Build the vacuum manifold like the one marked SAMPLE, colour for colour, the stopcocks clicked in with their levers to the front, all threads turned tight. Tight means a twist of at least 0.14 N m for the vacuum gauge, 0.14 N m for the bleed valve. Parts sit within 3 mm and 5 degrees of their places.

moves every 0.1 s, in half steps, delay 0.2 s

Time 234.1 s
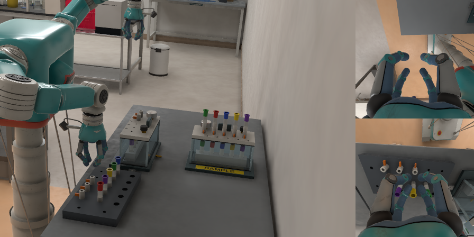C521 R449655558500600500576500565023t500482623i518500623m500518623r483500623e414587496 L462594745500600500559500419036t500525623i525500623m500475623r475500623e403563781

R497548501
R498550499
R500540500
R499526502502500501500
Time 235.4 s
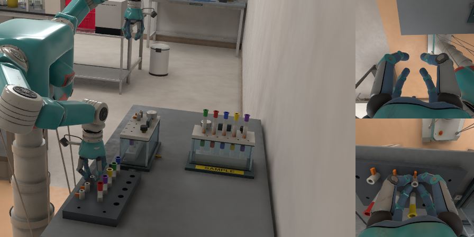C521 R449669558500600501576500565016t500486623i515500623m500515623r485500623e415594497 L462594745500600500559500419036t500525623i525500623m500475623r475500623e403563781

Rt500505500i495500500m500496500r504500500
Rt500504498i494500497m500494497r506500497
Rt500512492i482500489m500482489r518500489
Rt500519486i473500480m500472480r527500480
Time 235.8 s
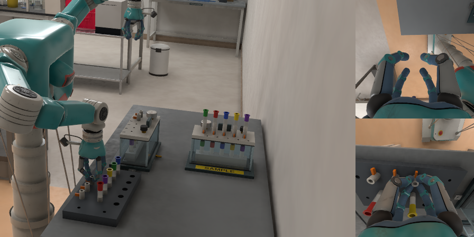C521 R449668558500600501576500565011t500489624i512500624m500514624r487500624e415594497 L462594745500600500559500419036t500525623i525500623m500475623r475500623e403563781

Rt500521485i472500478m500471478r529500478
R498486499t500520486m500472479r528500479
R500466500
R502442505i473500480
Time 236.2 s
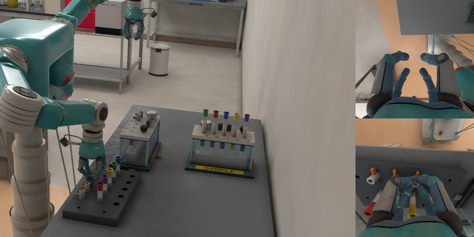C521 R449668558500600501576500565008t500491622i510500622m500512622r489500622e415594497 L462594745500600500559500419036t500525623i525500623m500475623r475500623e403563781

R506420516e511460505 Le500500500
R514414537500498500500e532464517
R523426561500494500500
R532442580500492500500
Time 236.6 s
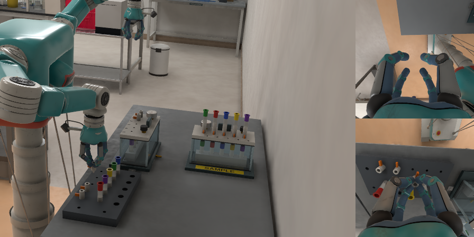C521 R450655560500600500576500565008t500491622i510500622m500512622r489500622e415588497 L462594745500600500559500419036t500525623i525500623m500475623r475500623e403563781

R536456591500492500500
R538464596500494500500
R537464598500494500500
R538464596500492500500
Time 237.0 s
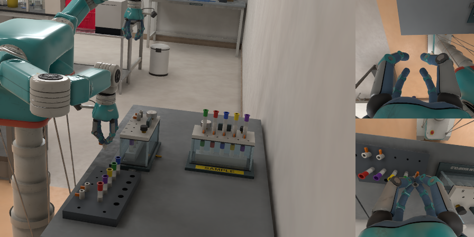C521 R457644578500600500572500569008t500491622i510500622m500512622r489500622e431587507 L462594745500600500559500419036t500525623i525500623m500475623r475500623e403563781

R538466596498492499500
R536468595499492497500
R537468598501492498500e553482592
R538468596501492498500 Le500500500
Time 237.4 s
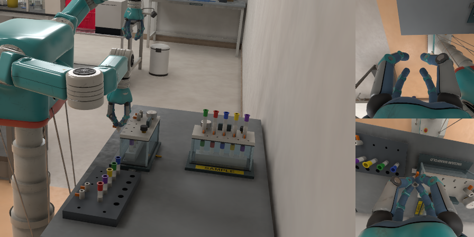C521 R465637599500600499569501573008t500491622i510500622m500512622r489500622e449588525 L462594745500600500559500419036t500525623i525500623m500475623r475500623e403563781

R538470596500494500500
R534488590501494498500
R528522574
R519536550501498498500
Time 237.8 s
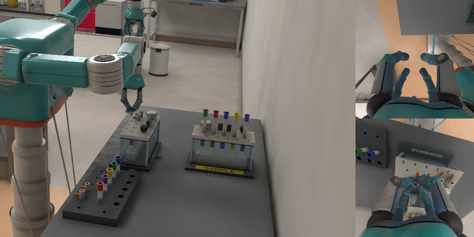C521 R473631619500600499565501576008t500491622i510500622m500512622r489500622e459583546 L462594745500600500559500419036t500525623i525500623m500475623r475500623e403563781

R509536524
R501524507
R498512499
hold
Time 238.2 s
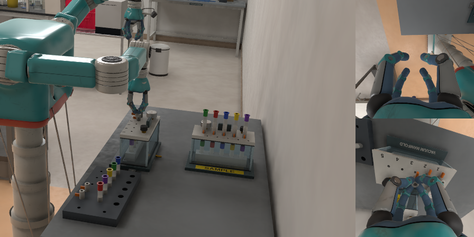C521 R477638628500600499564500577008t500491622i510500622m500512622r489500622e462587557 L462594745500600500559500419036t500525623i525500623m500475623r475500623e403563781

R498496499
hold
hold
hold
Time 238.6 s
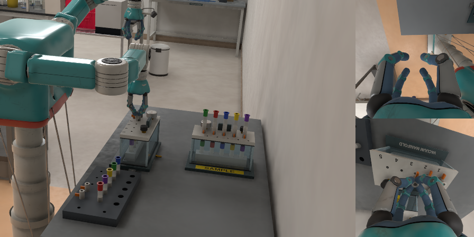C521 R477639628500600500564500577008t500491622i510500622m500512622r489500622e462588557 L462594745500600500559500419036t500525623i525500623m500475623r475500623e403563781

R498500499500496500500
R496504500500490500500
R496508500500490500500
R496510500500494500500
R498510499
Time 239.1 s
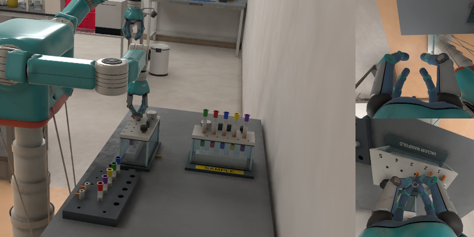C521 R476640628500600500560500580008t500491622i510500622m500512622r489500622e462588557 L462594745500600500559500419036t500525623i525500623m500475623r475500623e403563781

R498508499
R498508499
R497510501
R497510501
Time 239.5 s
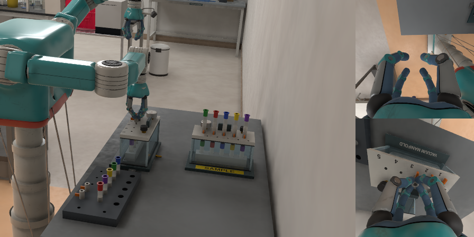C521 R476642628500600500559500581008t500491622i510500622m500512622r489500622e462589557 L462594745500600500559500419036t500525623i525500623m500475623r475500623e403563781

R498510499
R498510499
R498512499
R498516499
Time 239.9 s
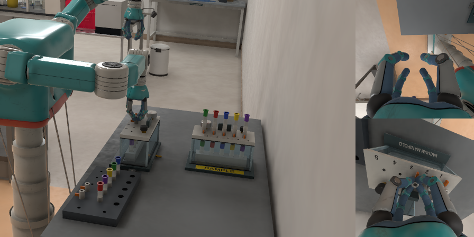C521 R476644628501600500559500581008t500491622i510500622m500512622r489500622e462590557 L462594745500600500559500419036t500525623i525500623m500475623r475500623e403563781

R498522499
R498526499
R499530497
R502498501500500500500
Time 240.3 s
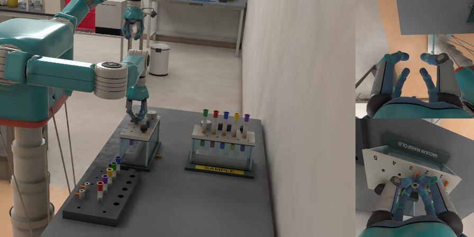C521 R476645629501600500559499581007t500491622i510500621m500511622r489500622e462591557 L462594745500600500559500419036t500525623i525500623m500475623r475500623e403563781

R500498500499500502500
hold
hold
Ri473500479r527500480
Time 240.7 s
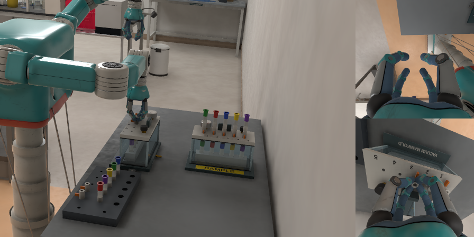C521 R476645629500600500559500581007t500491622i510500622m500511622r489500622e462591557 L462594745500600500559500419036t500525623i525500623m500475623r475500623e403563781

hold
hold
R496498498
R496496498
R496494498
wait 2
Rt500518487i474500480m500474481r526500481
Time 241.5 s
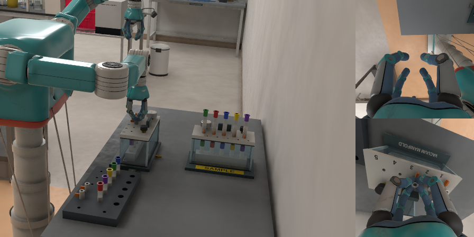C521 R476644628500600500559500581008t500491622i510500621m500512622r489500622e462591557 L462594745500600500559500419036t500525623i525500623m500475623r475500623e403563781

Rt500509495i486500492m500486492r514500492
Rt500499500i500500501m500499500r500500501
Rt500498500i501500500m500501500r499500500
Rt500497500i502500500m500502500r498500500
Rt500497499i503500499m500503499r497500499
Ri503500499
Rt500498500r498500499
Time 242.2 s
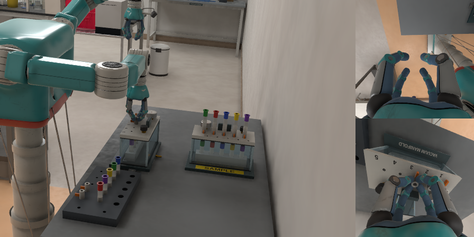C521 R476644628500600500559500581013t500488622i512500622m500514623r486500623e462590557 L462594745500600500559500419036t500525623i525500623m500475623r475500623e403563781

Rt500498500i502500500m500501500r499500500
R498486499t500497501i503500501m500501501r498500501
R499466497m500502501
R493452486500502500500t500498501r498500501
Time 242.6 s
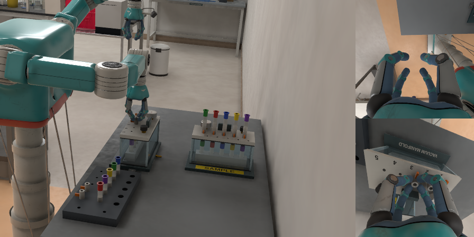C521 R476644628500600500559500581018t500485622i515500621m500516622r484500622e462590557 L462594745500600500559500419036t500525623i525500623m500475623r475500623e403563781

R486448467500504500500i502500501
R476466441500508500500
R468494415500512500500
R463516402499514502500
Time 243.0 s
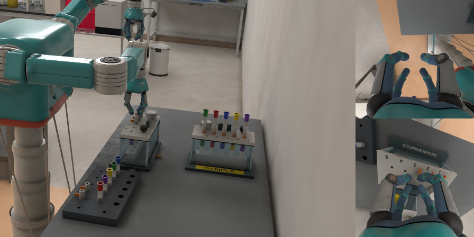C521 R475636625500600500560500580022t500483623i517500622m500518623r483500623e461586553 L462594745500600500559500419036t500525623i525500623m500475623r475500623e403563781

R462522399499514502500
R461524401500514500500
R461524401500516500500
R461524401499514502500
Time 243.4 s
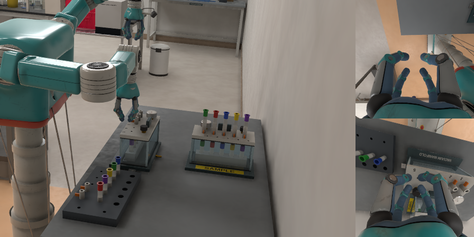C521 R468637605500600500567500574022t500482623i518500623m500518623r482500623e454587534 L462594745500600500559500419036t500525623i525500623m500475623r475500623e403563781

R464524400499514502500
R464524400500514500500
R463522402500514500500
R461522401500514500500
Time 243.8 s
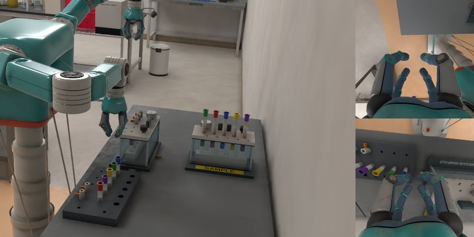C521 R460643584500600500575500566022t500482623i518500623m500518623r482500623e440588514 L462594745500600500559500419036t500525623i525500623m500475623r475500623e403563781

R461524401499514502500
R464524405499514502500
R467524413498512499500
R475524434498510499500
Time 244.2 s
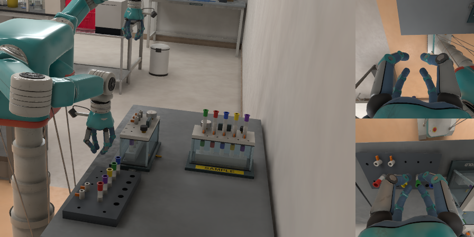C521 R453649563500600500582500558022t500482623i518500623m500518623r482500623e419585499 L462594745500600500559500419036t500525623i525500623m500475623r475500623e403563781

R484522458
R494516480
R497506492
hold
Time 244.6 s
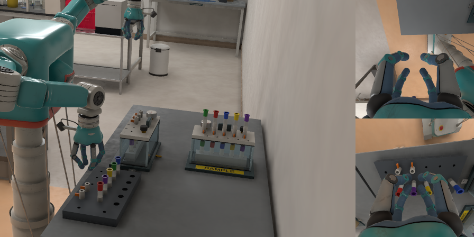C521 R447654548500600500586500552022t500482623i518500623m500518623r482500623e404581494 L462594745500600500559500419036t500525623i525500623m500475623r475500623e403563781

hold
hold
hold
hold
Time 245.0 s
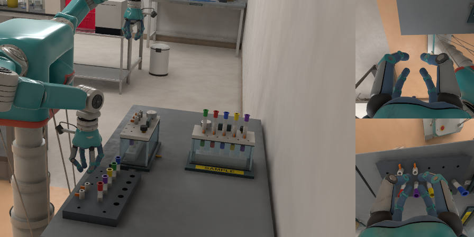C521 R447655547500600499586500552022t500482623i518500623m500518623r482500623e403581493 L462594745500600500559500419036t500525623i525500623m500475623r475500623e403563781

hold
R499498502
hold
R500498500
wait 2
R500516500500502500500
R500534500
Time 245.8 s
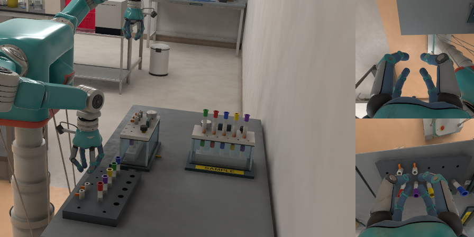C521 R447656547500600499586500552022t500482623i518500623m500518623r482500623e403581493 L462594745500600500559500419036t500525623i525500623m500475623r475500623e403563781

R498546499
R498548499503500499500e510520502
R498540499
R500526500
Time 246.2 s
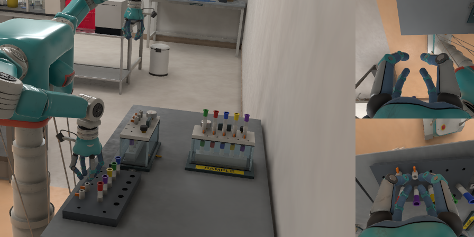C521 R447663547500600500586500551022t500482623i518500623m500518623r482500623e405585493 L462594745500600500559500419036t500525623i525500623m500475623r475500623e403563781

R500512500
R500502500
hold
hold
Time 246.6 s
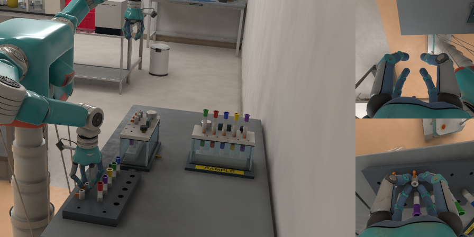C521 R447669547500600501586500551022t500482623i518500623m500518623r482500623e406587494 L462594745500600500559500419036t500525623i525500623m500475623r475500623e403563781

Rt500505500i495500500m500496500r505500500
hold
Rt500505500r505500500
Rt500505500i495500500m500496500r505500500
Rt500505500i495500500m500496500r505500500
Rt500500499i497500500m500501500r501500500
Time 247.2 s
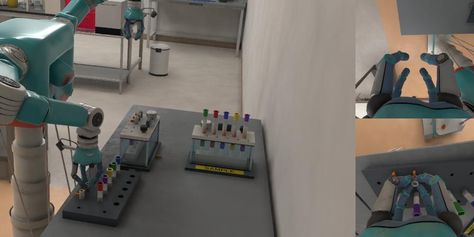C521 R447669547500600501586500551014t500487623i514500623m500515623r486500623e406587494 L462594745500600500559500419036t500525623i525500623m500475623r475500623e403563781

Rt500508495i488500493m500488494r512500493
Rt500516490i477500484m500477485r523500484
Rt500521486i470500477m500470478r530500476
Ri472500478
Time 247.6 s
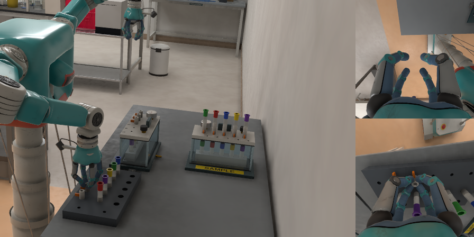C521 R447668547500600501586500551010t500490622i511500623m500513623r488500623e406587494 L462594745500600500559500419036t500525623i525500623m500475623r475500623e403563781

R498486499t500519487m500473480r529500478
R498466499r528500479
R502440505
R506418516500502500500
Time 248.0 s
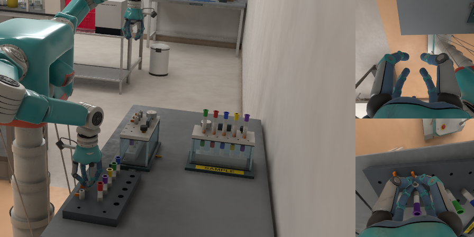C521 R447667547500600501586500551008t500491622i511500622m500512622r489500622e406587494 L462594745500600500559500419036t500525623i525500623m500475623r475500623e403563781

R513414539
R524428563500504500500
R534446585499506502500
R539458594499506502500e609520551
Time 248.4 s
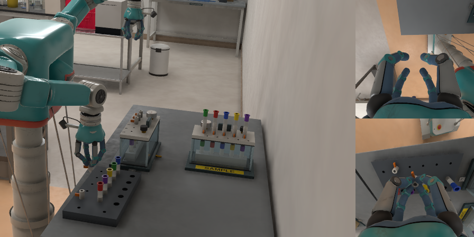C521 R449651553500600501587499550008t500491622i511500622m500512622r489500622e406581494 L462594745500600500559500419036t500525623i525500623m500475623r475500623e403563781

R537466598498504499500e607514559
R537466598501504498500
R537466598501506498500
R537468598500506500500
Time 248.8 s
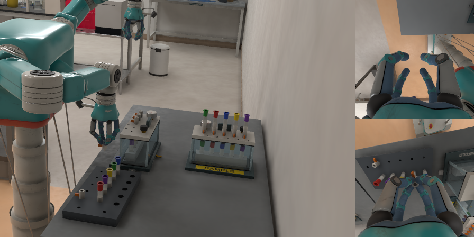C521 R457642573500600500588500547008t500491622i511500622m500512622r489500622e427585504 L462594745500600500559500419036t500525623i525500623m500475623r475500623e403563781

R538468601500506500500
R539466599
R537466598501504498500
R537468598501506498500
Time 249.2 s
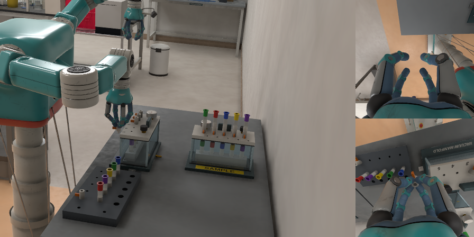C521 R465636594500600500590500543008t500491622i511500622m500512622r489500622e446586521 L462594745500600500559500419036t500525623i525500623m500475623r475500623e403563781

R533486592500506500500
R528514579e530502575
R520534553
R511536525
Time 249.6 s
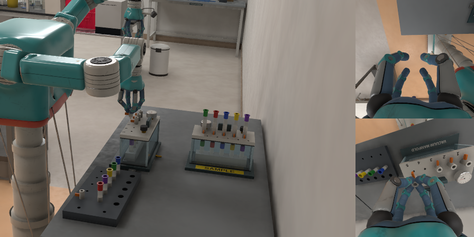C521 R473632614499600499592501540008t500491622i511500622m500512622r489500622e457584541 L462594745500600500559500419036t500525623i525500623m500475623r475500623e403563781

R501524507
R498510499
hold
hold
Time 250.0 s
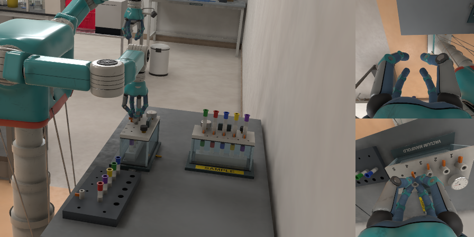C521 R475639620499600500592501540008t500491622i511500622m500512622r489500622e460587549 L462594745500600500559500419036t500525623i525500623m500475623r475500623e403564781

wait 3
R497498501500502500500
R497502501500510500500
R497506501500516500500
R497508501500512500500
